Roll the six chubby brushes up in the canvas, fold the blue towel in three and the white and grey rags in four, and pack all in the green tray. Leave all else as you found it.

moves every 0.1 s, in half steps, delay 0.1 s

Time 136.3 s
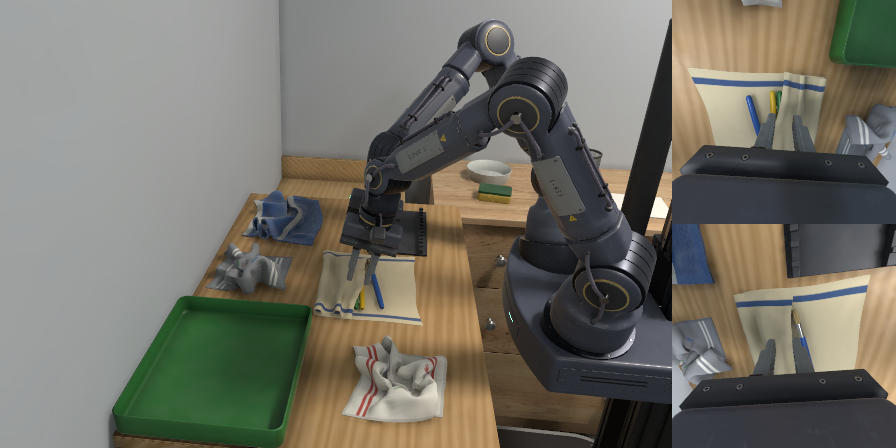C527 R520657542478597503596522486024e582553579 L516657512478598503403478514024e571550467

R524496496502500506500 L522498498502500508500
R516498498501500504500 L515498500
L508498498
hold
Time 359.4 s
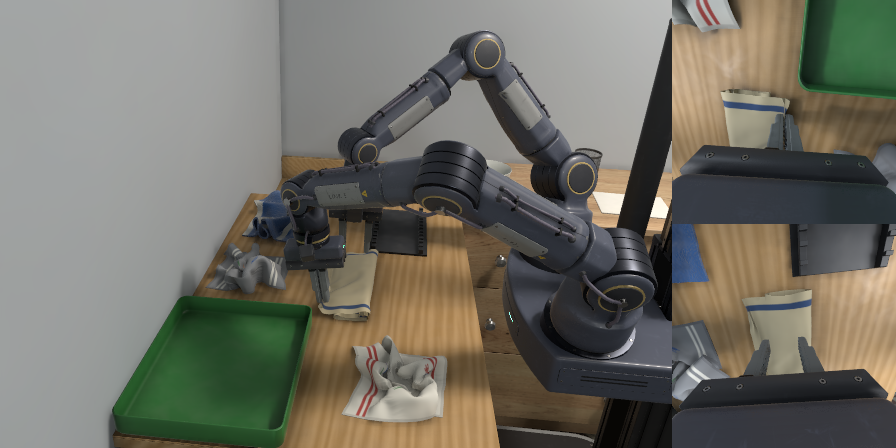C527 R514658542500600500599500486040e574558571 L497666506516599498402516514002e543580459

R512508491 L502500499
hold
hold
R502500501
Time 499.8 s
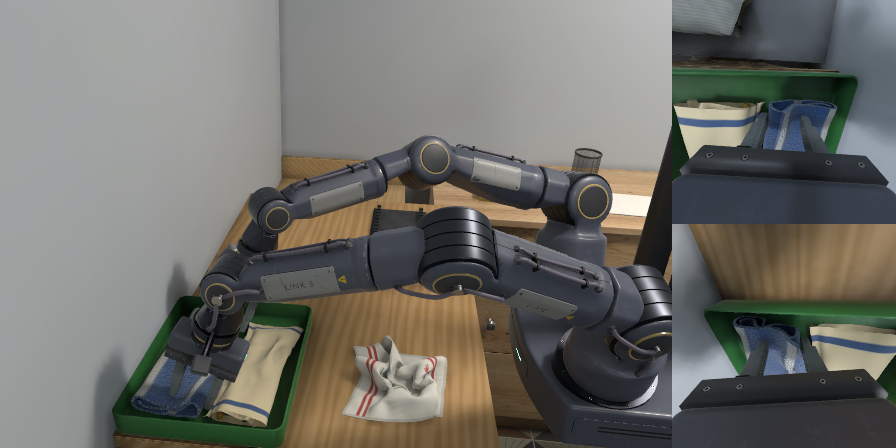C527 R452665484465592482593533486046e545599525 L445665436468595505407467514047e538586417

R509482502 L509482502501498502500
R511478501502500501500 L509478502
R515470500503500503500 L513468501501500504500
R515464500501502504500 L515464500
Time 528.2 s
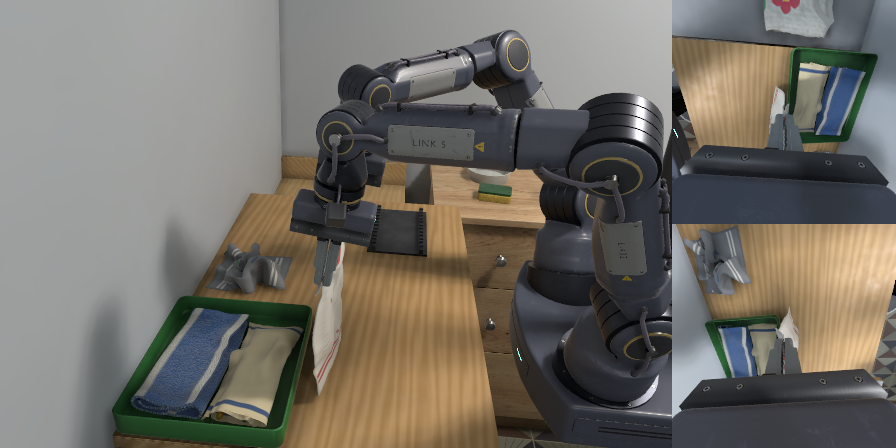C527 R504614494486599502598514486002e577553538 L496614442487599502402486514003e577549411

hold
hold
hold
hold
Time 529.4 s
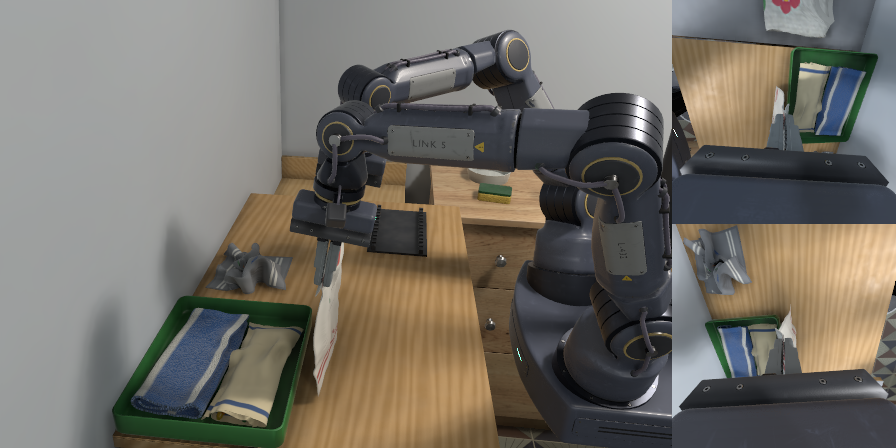C527 R504615494486599502598514486002e577553538 L496614442487599502402486514003e577549411

hold
hold
hold
hold
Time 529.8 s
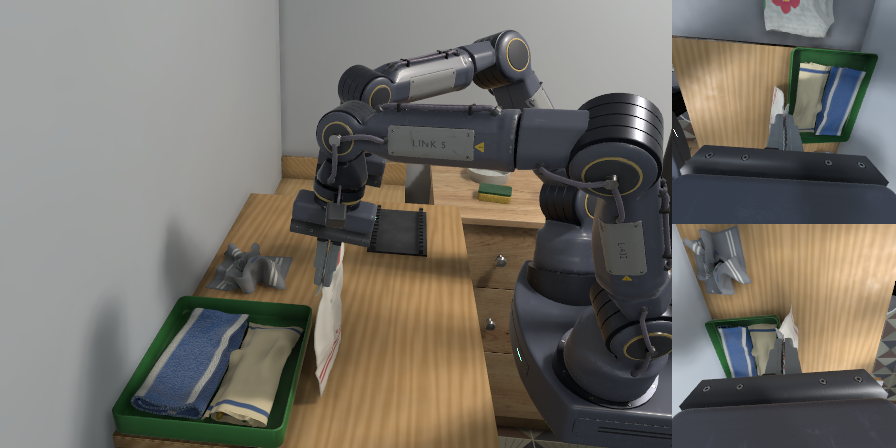C527 R504615494486599502598514486002e577553538 L496614442487599502402486514003e577549411

hold
hold
hold
hold
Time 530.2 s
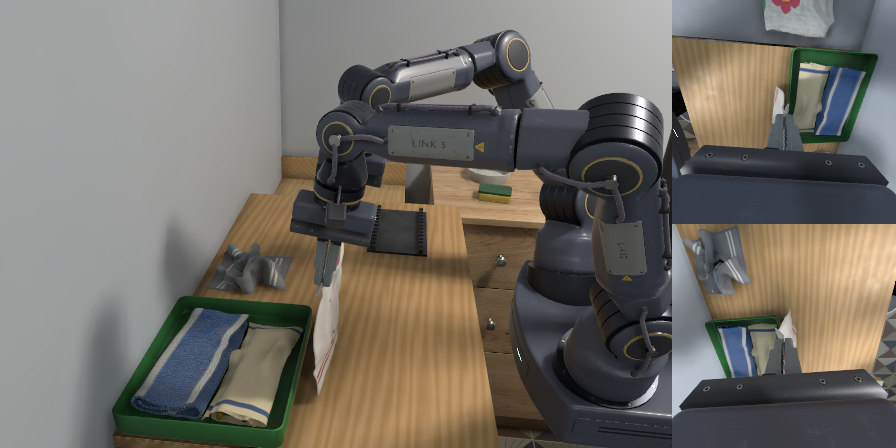C527 R504615494486599502598514486002e577553538 L496614442487599502402486514003e577549411

hold
hold
hold
hold
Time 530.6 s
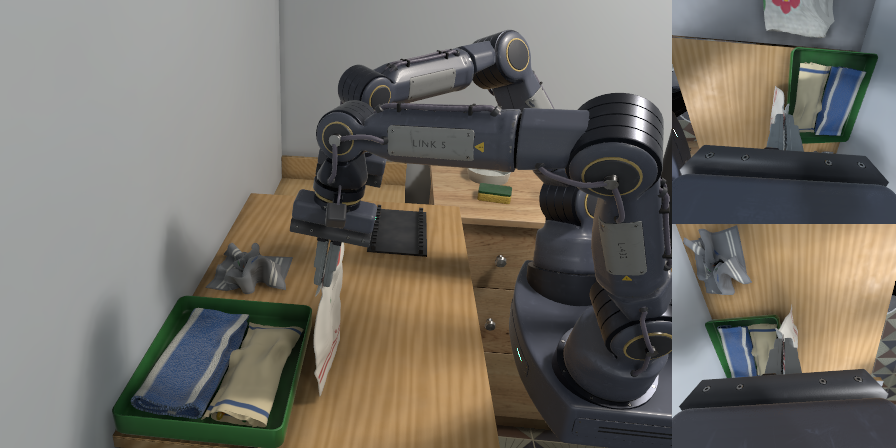C527 R504615494486599502598514486002e577553538 L496614442487599502402486514003e577549411

hold
R502500501 L502500499501500502500
R500502500 L500502500
R496508501501500502500 L498506501501500504500
R495512504499500504500 L496512501
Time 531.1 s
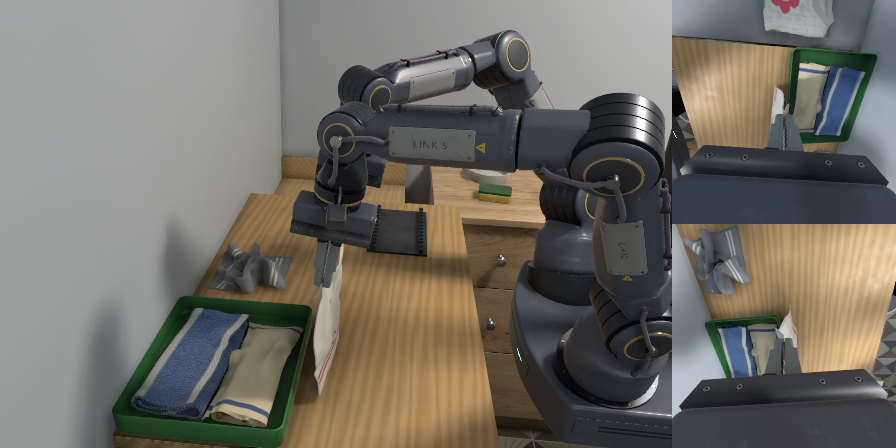C527 R504615494486599502598514486002e576553537 L496615442486599502402486514003e577549411

R501518504499500504500 L501518502501500504500
R507520502499500504500 L507522502501500504500
R516522500501502504500 L516522498
R524522498 L524522496
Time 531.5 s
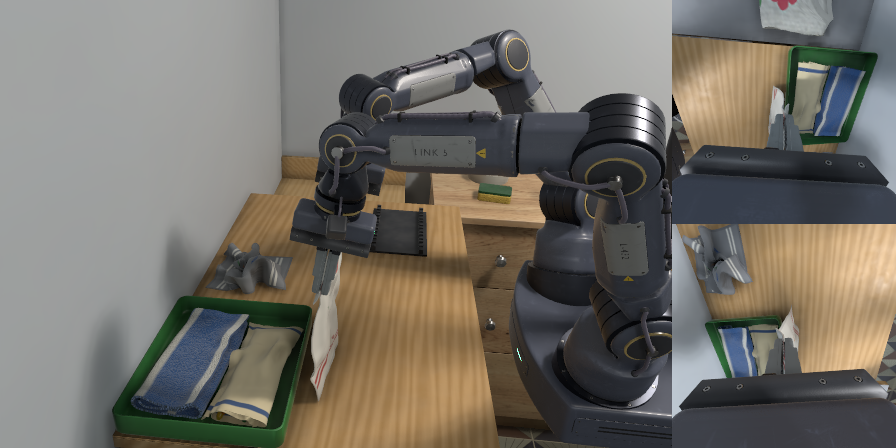C527 R503619494483599502598517486002e577553538 L496619442484599503402483514003e577549410

R530524496500500500500 L530524496
R532526497 L533526499
R537528498499500496500 L537526498499500498500
R539528498499500496500 L538528496499500496500
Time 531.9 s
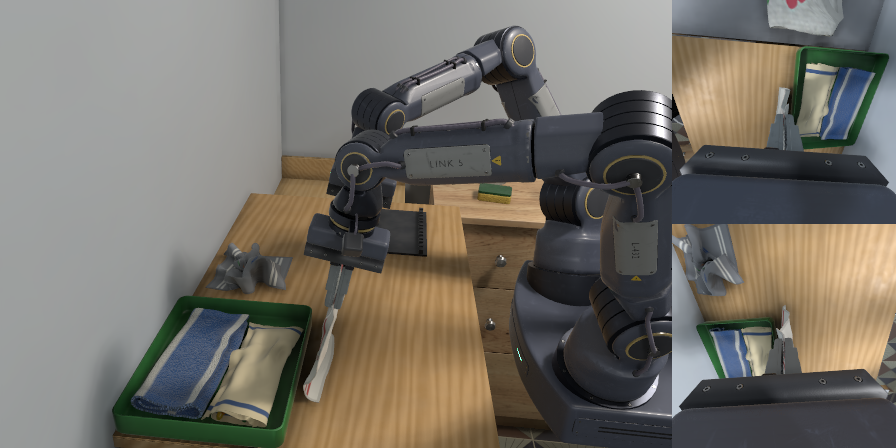C527 R509624493483598502597517486002e579551539 L501624441483599503403483514003e581548409

R540532495499500496500 L540530495498500494500
R540530495501500496500 L541530497
R542530495500500494500 L543530497499500496500
R542530495 L542530495499500496500
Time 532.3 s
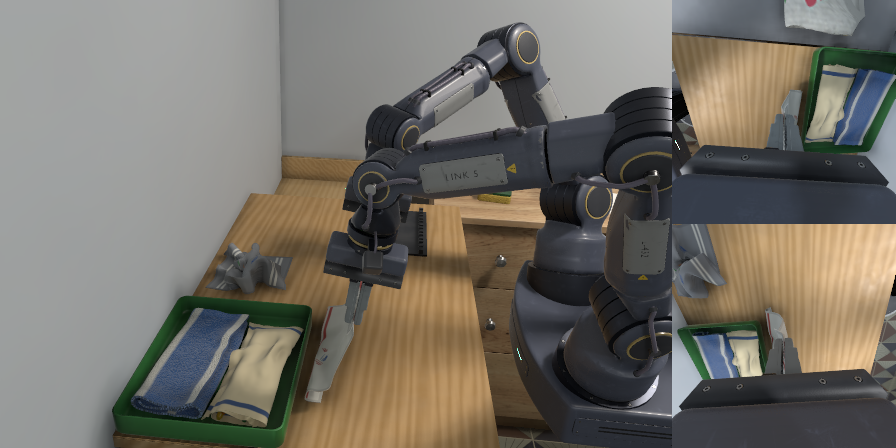C527 R516631492486599502598514486002e581550540 L509631440486599502402486514003e585547408

R540530495499500496500 L540530495500500494500
R539530498498500494500 L538530496
R538532496498500494500 L538532496498498494500
R534532497498500494500 L536530496498500492500
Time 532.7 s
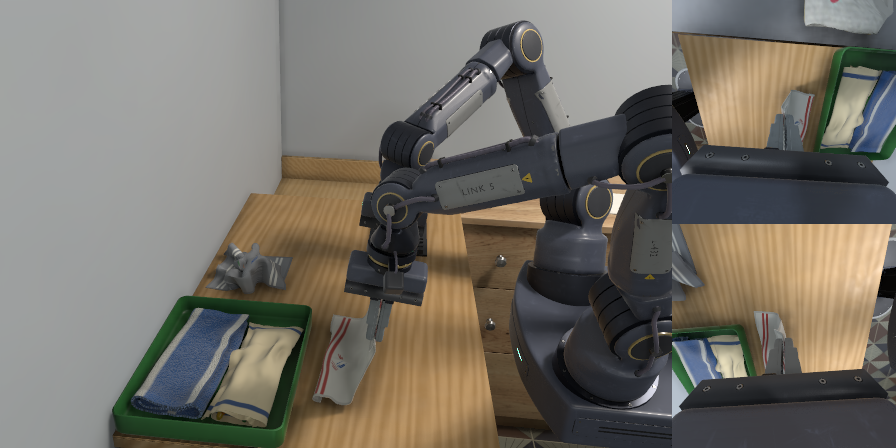C527 R525638491490599501598510486002e583549541 L518638439490599502402489514003e588546408

R534532497498500492500 L534532497498500492500
R534532497498500492500 L534532497500500492500
R534532497500500492500 L532532497500500494500
R532532497500500494500 L532530497498500494500
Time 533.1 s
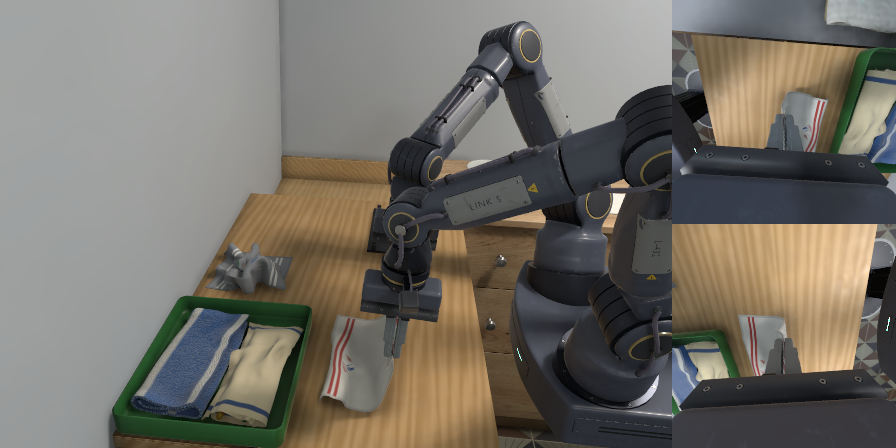C527 R532645490495600500599505486002e582550540 L525645438495600501401495514003e588546407

R531530498498500494500 L531528498498500494500
R524522498498500494500 L525522499498500494500
R518514497 L518516499
R512510499 L512510499499500498500
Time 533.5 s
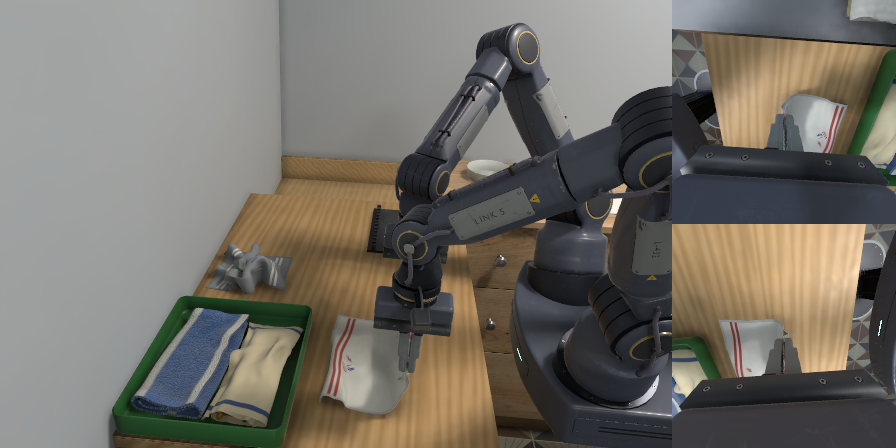C527 R537651489499600500599501486002e581550540 L530650437499600500401499514003e587546407

R506504500499500498500
R502500501
L502498501
hold
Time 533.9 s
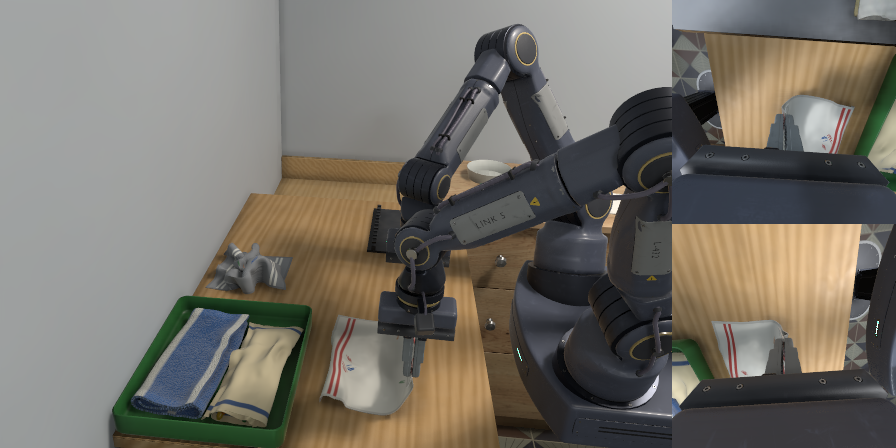C527 R538652489500600500599500486002e580551539 L531652437500600500401500514003e587546407

hold
R504498501 L504498501
R506496500 L506496500
R513492501 L510492499
R516490500 L516490500
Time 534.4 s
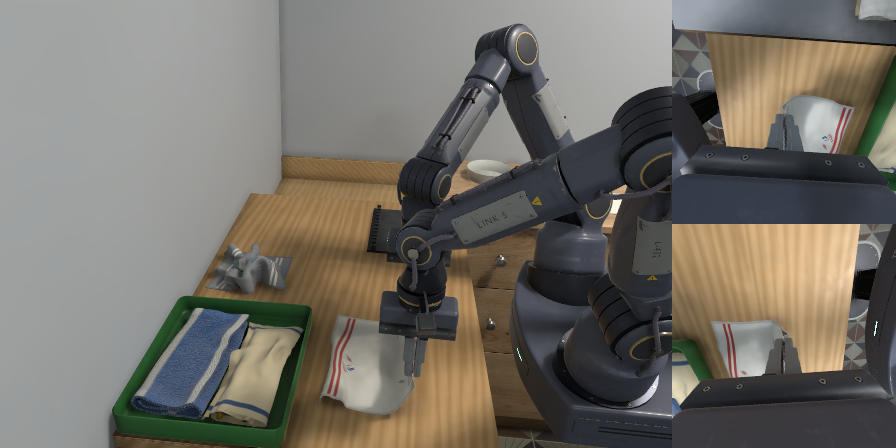C527 R539652489500600500599500486002e580550540 L532651437500600500401500514003e587546407

R521488501 L520488499
R523488500 L524486498
R525490499 L526488497
R527494499 L527494499
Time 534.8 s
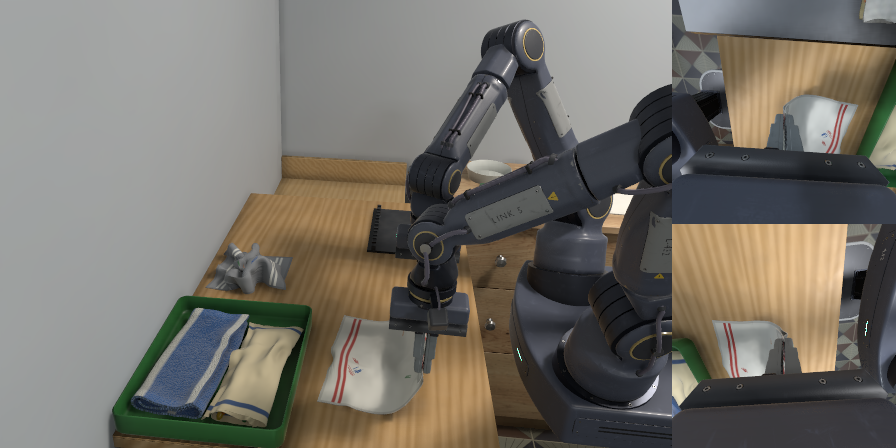C527 R543650488500600500599500486002e583549540 L536649436500600500401500514003e592545407

R529500498 L527502499
R526506497 L525506499
R522510498 L522508498
R518508499 L520508499
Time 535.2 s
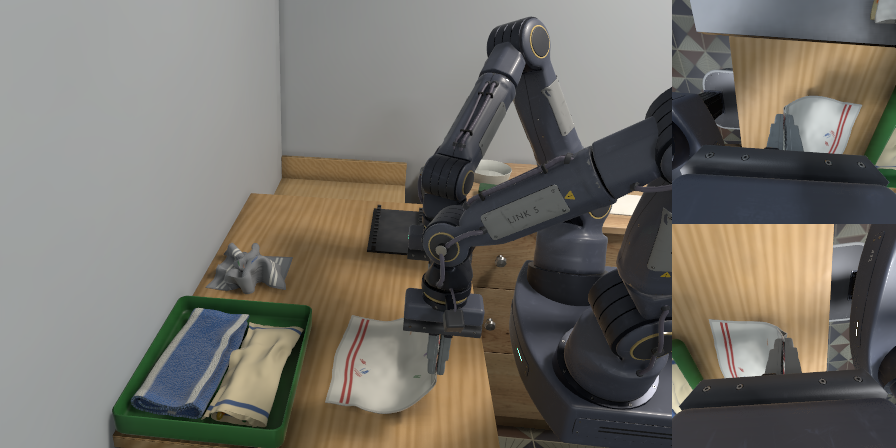C527 R549650487500600500599500486002e586547540 L541650436500600500401500514003e597544407

R513504501 L514506498
R508502500 L510502499
hold
R504500501
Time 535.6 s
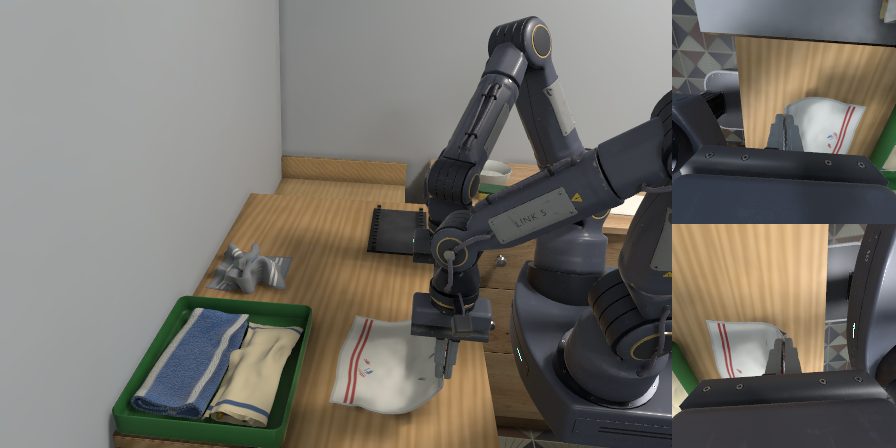C527 R550651487500600500599500486002e586547540 L543651435500600500401500514003e598544407

hold
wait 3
R499500502 L499500502499500498500
R496502501 L494502502
R492504502499502498500 L488504503499502498500
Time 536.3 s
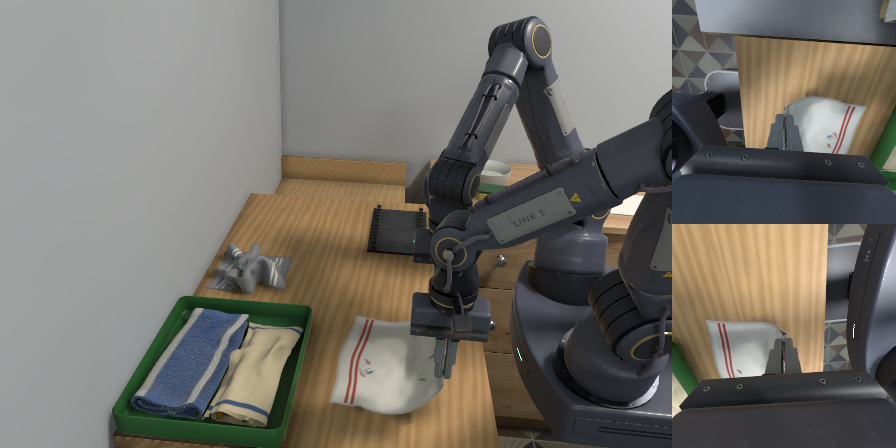C527 R550651487500600500599500486002e586547540 L543651436501600500401501514003e597544407

R488506503499504496500 L484506502499502496500
R485510506499504496500 L476508504499504496500
R481510507499504496500 L472510505499504496500
R481510505498504494500 L471510506499504496500
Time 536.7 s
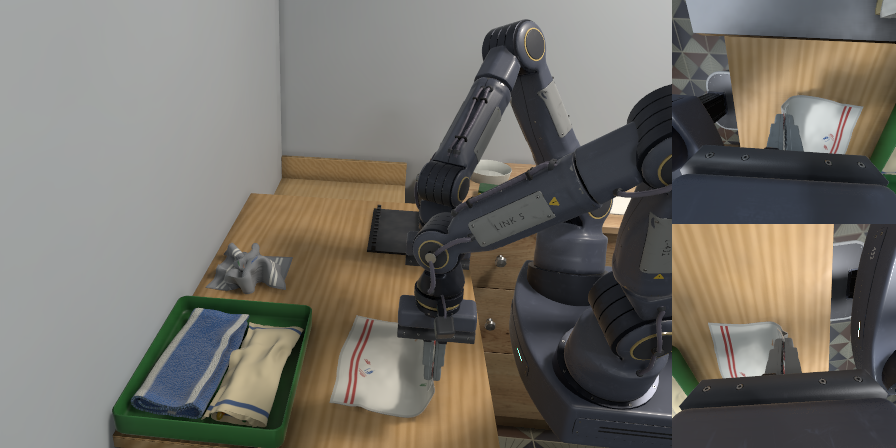C527 R547654488503600499599497483002e582549540 L537653436503600499401504517003e589546407

R478510504498504494500 L471510506498504494500
R479510506499502496500 L471510506
R477508506501502496500 L471510508499502496500
R477508506499504496500 L473508507499504496500
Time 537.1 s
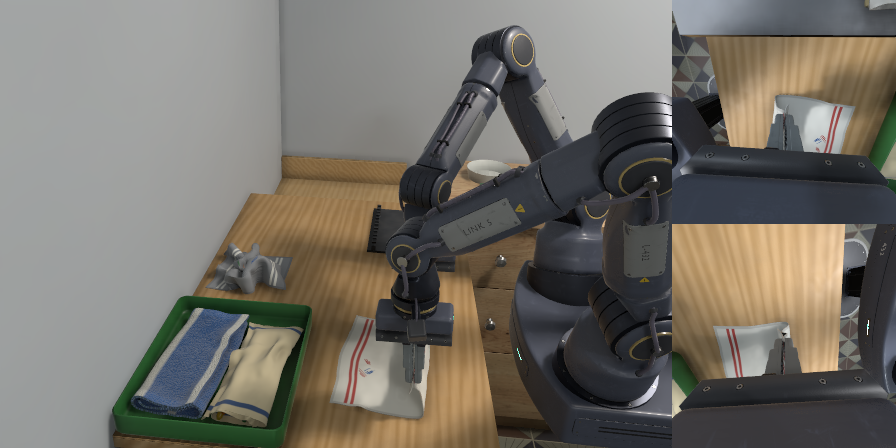C527 R542656489507600498598493481002e579551540 L532655437506600499402507519003e582548407

R477510506499504496500 L471508506501504496500
R477510506499504496500 L471510506501502496500
R475512507 L471512508499502498500
R475516507 L473514507
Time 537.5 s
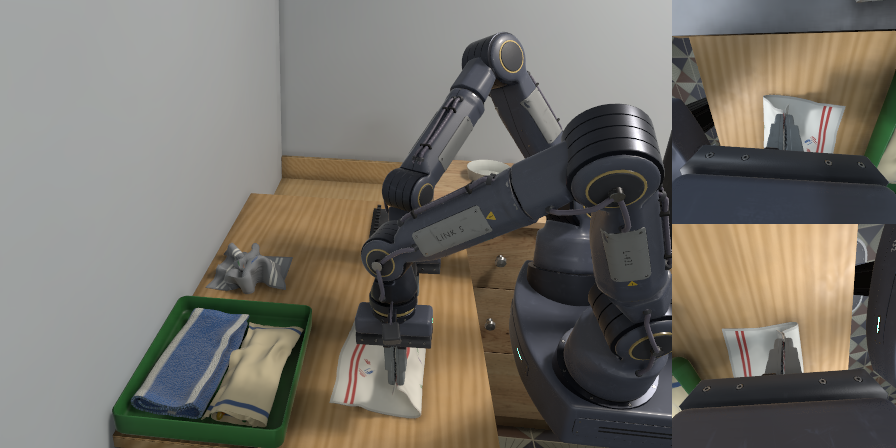C527 R536658490510599498597490479002e574555540 L524658439510599498403510521003e573552409

R475516507501502502500 L473516507
R477518506 L473518507501502502500
R477518506501502502500 L475518507
R477520506501502504500 L475520507501502504500
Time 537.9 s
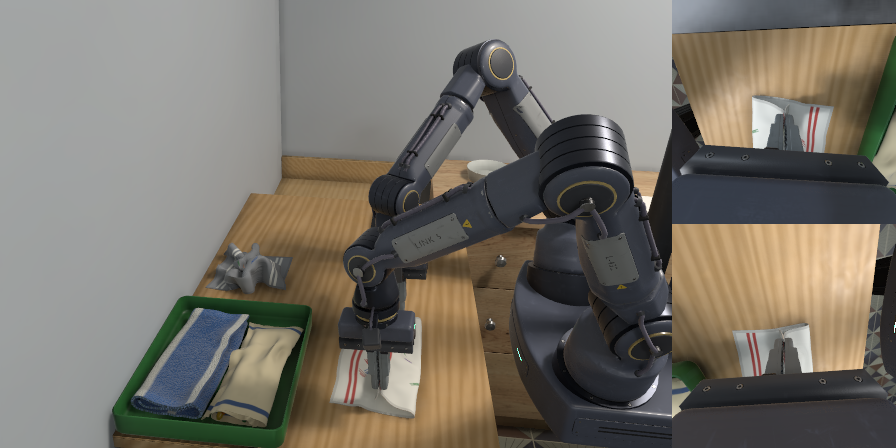C527 R531662492509600498597491478002e570558539 L518662440509600498403509522003e567556410

R477520506500502508500 L475522507500502508500
R479522506501500512500 L479522506501500512500
R485520506503500512500 L485518504503500512500e490510492
R490514503503500510500 L490512503503500510500
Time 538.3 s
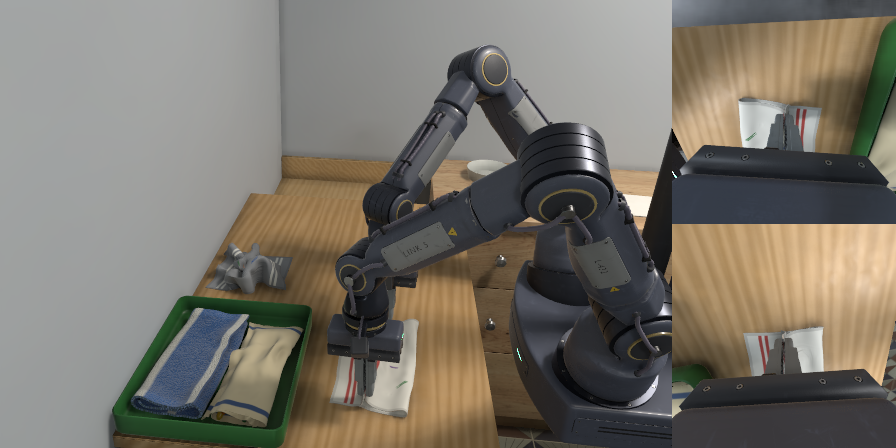C527 R526667493502600499597497477002e568559537 L514667441503600500403503523003e563558410

R494508502 L494508502
hold
R501500502501500502500
hold
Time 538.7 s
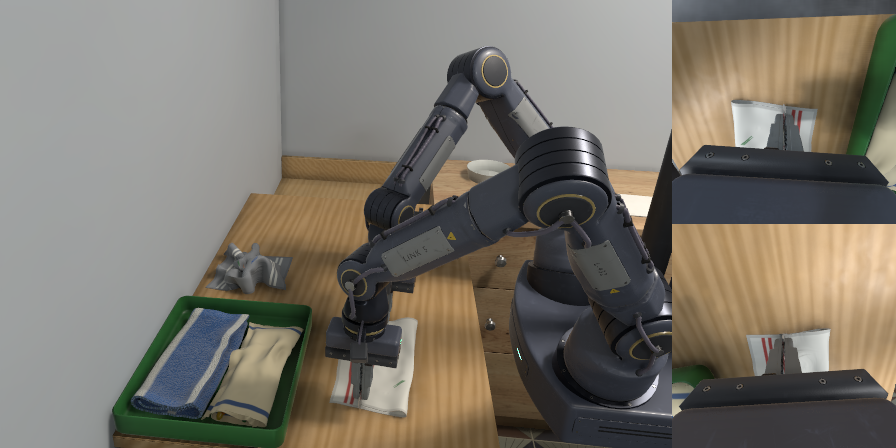C527 R525668493500600500597500477002e568560536 L513668442500600500403500523003e563558409

hold
hold
R501498502
R501496502 L500496500
R501492502 L500492500
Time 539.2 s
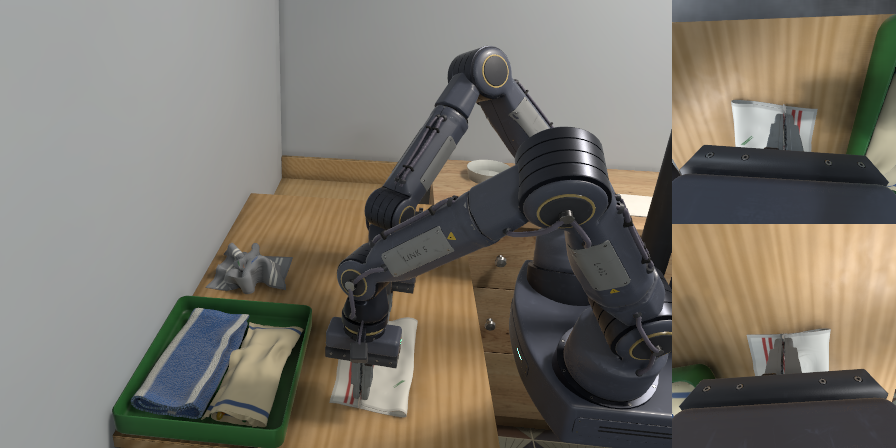C527 R525668493500600500597500477002e568559536 L513668442500600500403500523003e563558409

R498488501 L498490501
R496484501 L499486502
R496484501 L497484503501500502500
R495490504501500502500 L494488502501500504500
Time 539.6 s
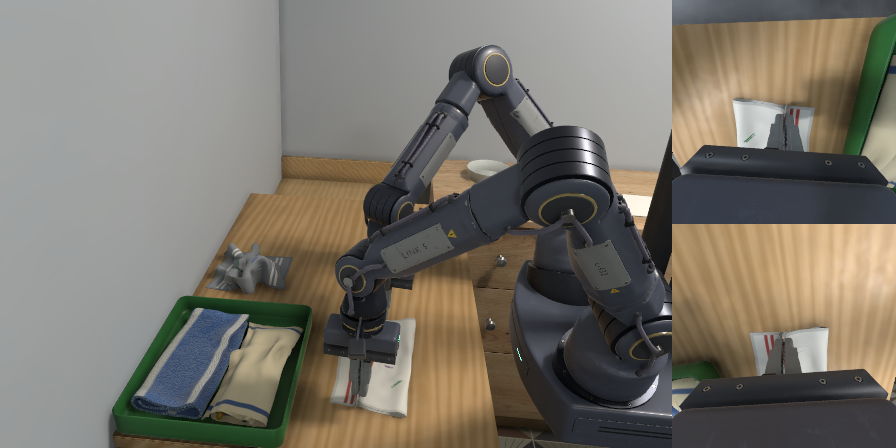C527 R524666493500600500597500477002e569559536 L512666442500600500403500523003e563558409

R494496502501500504500 L494494502502500506500
R498502501 L498502501
R506508500 L504508501
R511512501 L510512499499500498500
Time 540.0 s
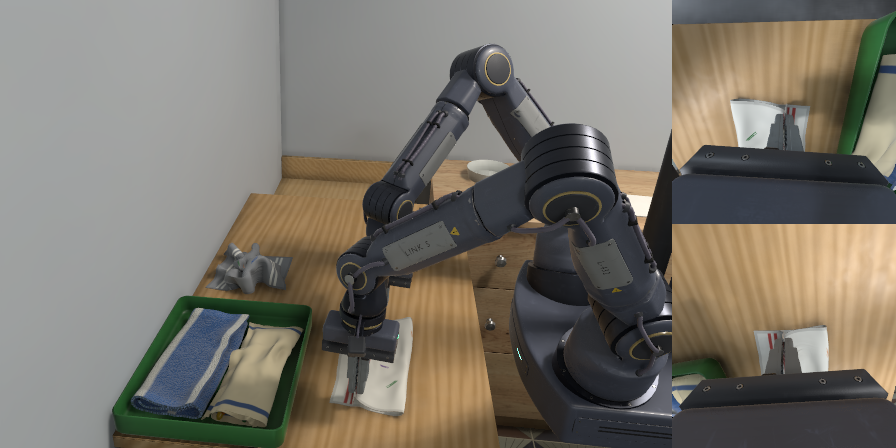C527 R523665493498600500597502477002e569559536 L511665442498600501403498523003e564557409

R511512501499500498500 L513512501
R510510499 L512510499499500498500
R510508499499500498500 L510508499499500498500
R510506499 L508506500
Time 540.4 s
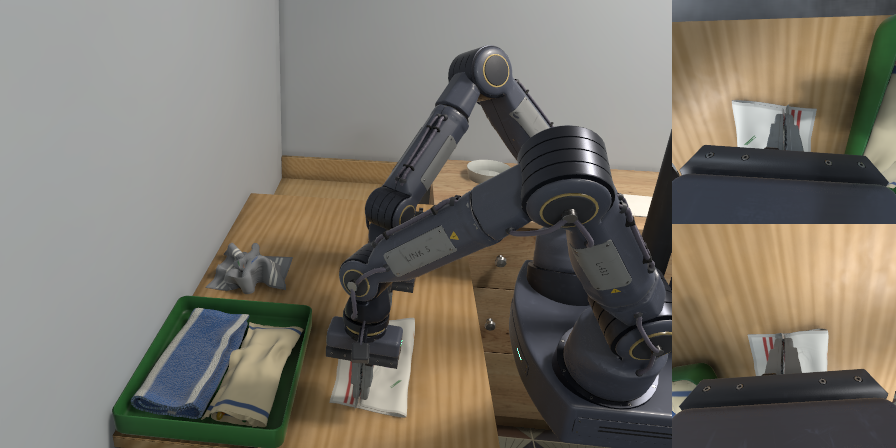C527 R525668493499600500597501477002e568559536 L513668441499600501403499523003e563558409

R506506500499500498500 L506502500499500498500
L502500501
R502502501
L502498501
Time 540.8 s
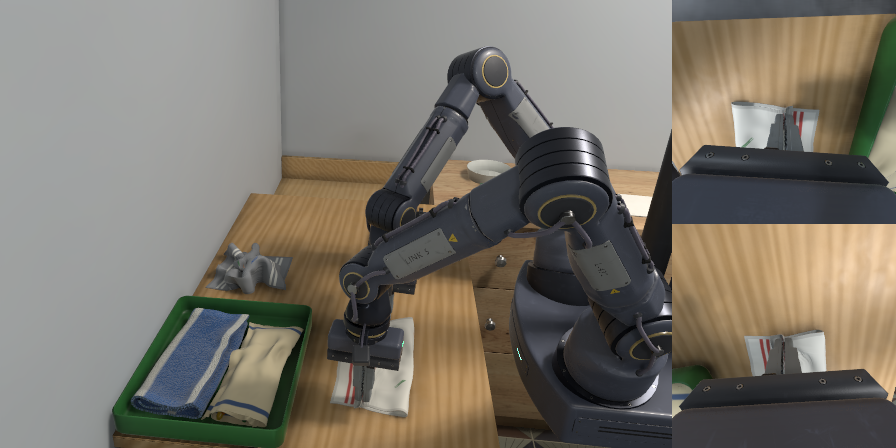C527 R526669493500600500597500477002e568560536 L513669441500600501403500523003e563558409

hold
hold
hold
R502502501 L501500502
R502504501 L501504502
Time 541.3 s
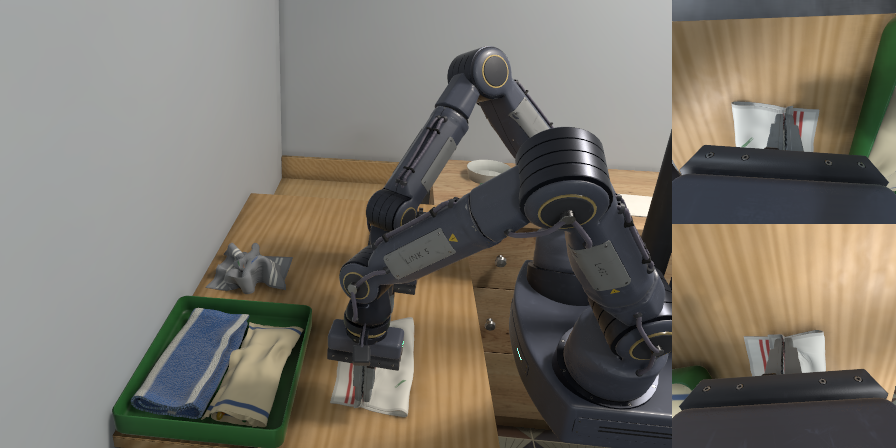C527 R526669493500600500597500477002e568560536 L513669441500600501403500523003e563558409

R502506501 L501506502
R500504500 L502504499
L502502499
R502502501
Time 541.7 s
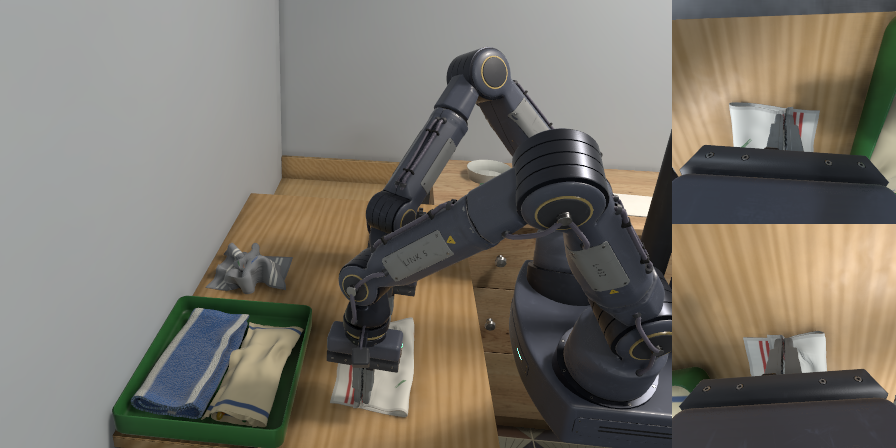C527 R526669493500600500597500477002e568560535 L513670441500600501403500523003e562559409

R502502501
hold
R502502501500500500518 L501500502498500501518
R501502502 L499500502
R497502503 L497498503500500500500
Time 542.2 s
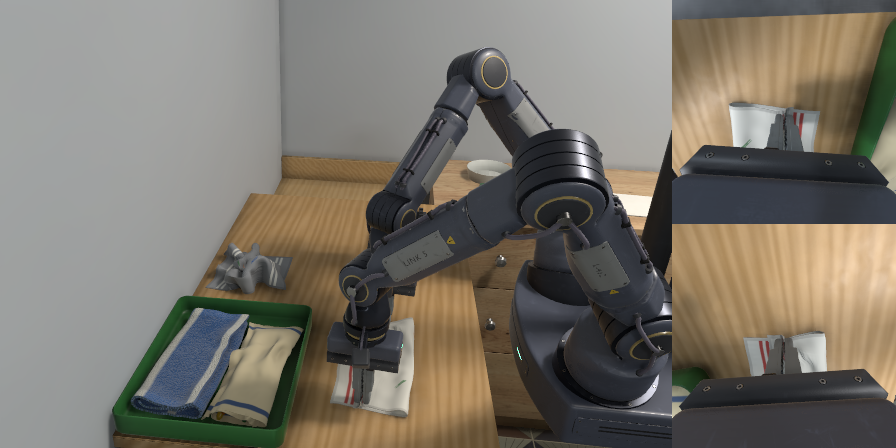C527 R526670493500600500597500477005e568560535 L513670441500600500403500523003e562559410

R494502502 L496498501
R494500502 L494498502
R494500502500500500497 L495500504
R495500504 L495500504
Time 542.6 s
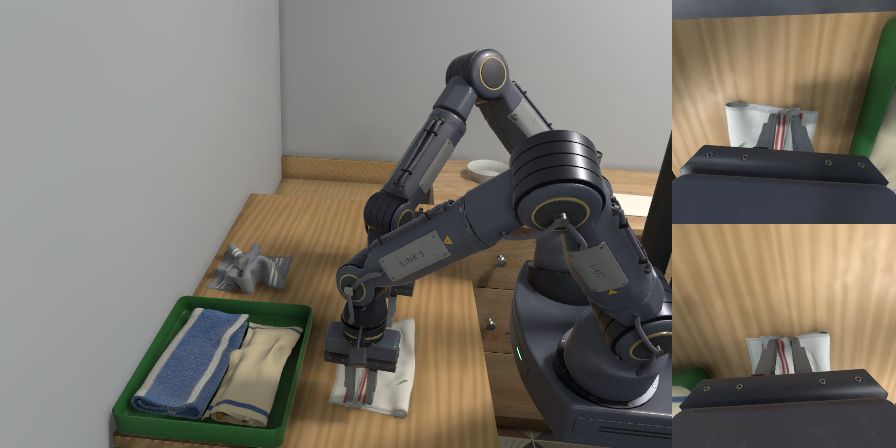C527 R525670493500600500597500477021e567561536 L512670442500600500403500523021e561560410

R497500503498500501496
R501500502498500501509
hold
hold
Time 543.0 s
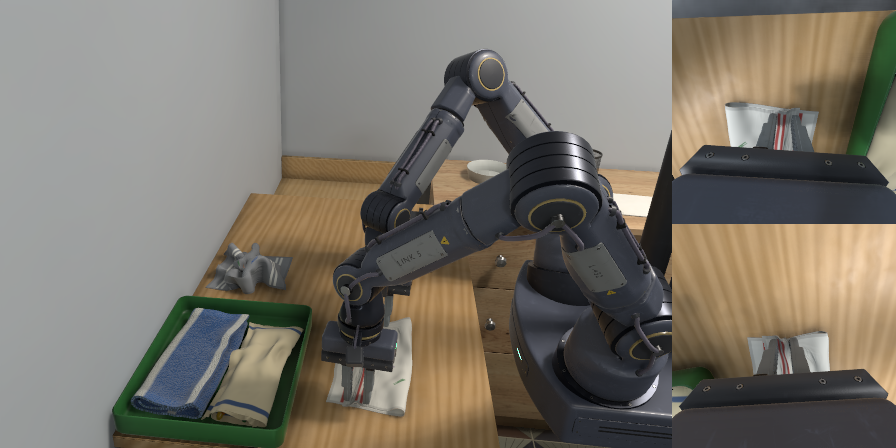C527 R524670493500600499597500477017e567561536 L511670442500600500403500523021e561560410

hold
hold
hold
R501500502501500502519 L499498502500500500508
R499500502 L495498504
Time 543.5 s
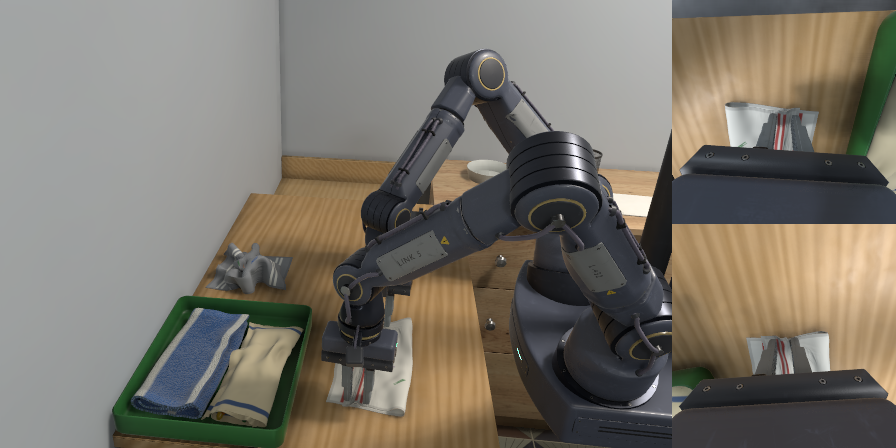C527 R524670493500600499597500477026e567561536 L511670442500600500403500523021e561560410

R496500501500500500500 L493500504
R496500501 L493500504
R498500501 L493498504
R499500502 L495498504
